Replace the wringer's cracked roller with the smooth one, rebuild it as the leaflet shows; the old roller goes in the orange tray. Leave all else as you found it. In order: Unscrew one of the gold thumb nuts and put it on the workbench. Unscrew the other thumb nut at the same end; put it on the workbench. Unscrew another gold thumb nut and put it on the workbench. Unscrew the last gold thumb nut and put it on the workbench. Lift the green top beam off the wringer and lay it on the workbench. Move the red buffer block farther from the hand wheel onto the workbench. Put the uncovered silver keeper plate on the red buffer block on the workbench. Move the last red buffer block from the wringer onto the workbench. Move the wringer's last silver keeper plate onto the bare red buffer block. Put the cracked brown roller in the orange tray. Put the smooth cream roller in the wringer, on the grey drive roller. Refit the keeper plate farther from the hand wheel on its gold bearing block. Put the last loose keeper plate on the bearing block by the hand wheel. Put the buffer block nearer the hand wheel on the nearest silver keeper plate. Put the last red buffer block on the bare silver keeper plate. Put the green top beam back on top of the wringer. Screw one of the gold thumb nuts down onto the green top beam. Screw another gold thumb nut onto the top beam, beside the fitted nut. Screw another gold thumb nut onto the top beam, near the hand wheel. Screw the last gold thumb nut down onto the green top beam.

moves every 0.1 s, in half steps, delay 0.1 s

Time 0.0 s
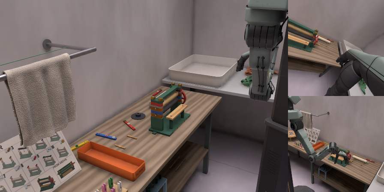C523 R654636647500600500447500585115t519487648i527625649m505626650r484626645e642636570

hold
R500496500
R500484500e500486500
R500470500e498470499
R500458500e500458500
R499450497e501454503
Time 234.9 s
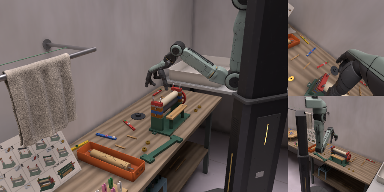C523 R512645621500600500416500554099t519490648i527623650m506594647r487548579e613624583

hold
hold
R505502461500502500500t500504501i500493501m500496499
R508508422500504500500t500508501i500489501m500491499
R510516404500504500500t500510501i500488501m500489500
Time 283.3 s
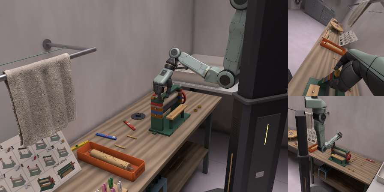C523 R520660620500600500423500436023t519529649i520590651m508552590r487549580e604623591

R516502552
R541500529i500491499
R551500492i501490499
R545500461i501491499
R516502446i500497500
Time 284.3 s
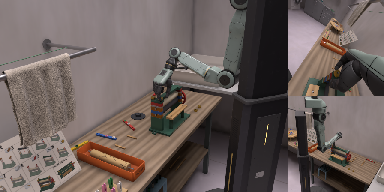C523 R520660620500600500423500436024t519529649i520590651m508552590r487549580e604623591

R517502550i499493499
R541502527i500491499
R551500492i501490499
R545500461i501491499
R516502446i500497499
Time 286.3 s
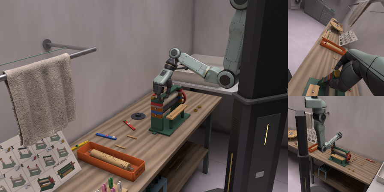C523 R520661620500600500423500436023t519529649i520590651m508552590r487549580e604623591

R517502550i499494499
R543500528i500491499
R551500492i501490499
R545500461i501490499
R518500447i500497499
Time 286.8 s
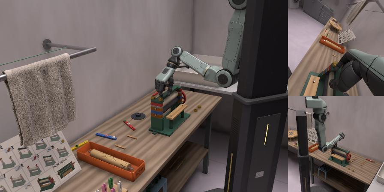C523 R527661624500600500422500437019t519528649i520580650m508552590r487549580e608624589

R483502456i499501500
R461502484i499503500
R453502507i499504501
R459500509i499505501
R470498502i498502500
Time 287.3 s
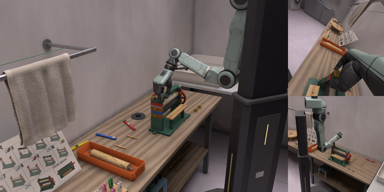C523 R520661618500600500423500436021t519529649i520585650m508552590r487549580e606624589

R486500497
Ri500499500
hold
hold
R518500496
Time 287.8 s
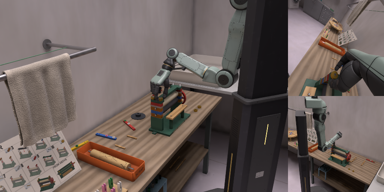C523 R518661618500600500423500436020t519529649i520584650m508552590r487549580e604623590

R530500498
R509500518
R475500536
R456500518
R456500487i500494499
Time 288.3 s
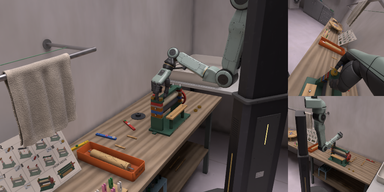C523 R516661621500600500423500436021t519529649i520585650m508552590r487549580e602623592

R489500458i500498499
R527498452
R547498480t503503500
R543500517t504506499
R508502545t501502500
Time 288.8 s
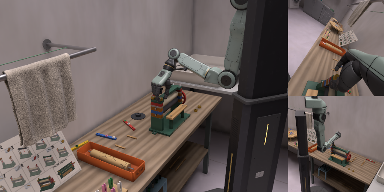C523 R521661616499600501423500436020t519529649i520583650m508552590r487549580e607624588

R473502548
R453500520t500499500i499498500
R457500483
R494498458
R528498455
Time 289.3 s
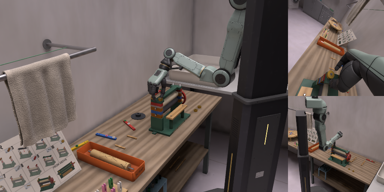C523 R514661617500600500423501436023t517526649i520584650m508552590r487549580e602623591

R544500482t503503500
R541500516t503505500
R508500543t501502500
R473502548
R453502520
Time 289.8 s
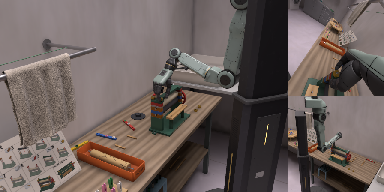C523 R520661619500600500423499436022t520529649i520588650m508552590r487549580e606624589

R457500483t499499500i500494499
R492498457i500498500
R526498454
R527502484t502503500i500501500
R511504518t504506500i500501500
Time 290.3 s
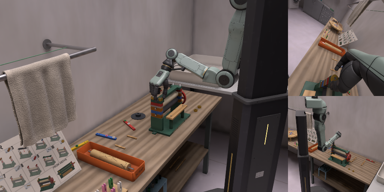C523 R518661614500600501423500436022t518527649i520584650m508552590r487549580e606624589

R499504527t501502500
R497502514
hold
Ri500499500
hold
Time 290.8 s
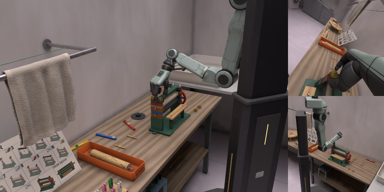C523 R518662618500600500423500436020t520529649i520584650m508552590r487549580e604624590

hold
Rt500504500i500497500
Rt500507500i501494500
Rt500505500i501494500
Rt500505500i501495500
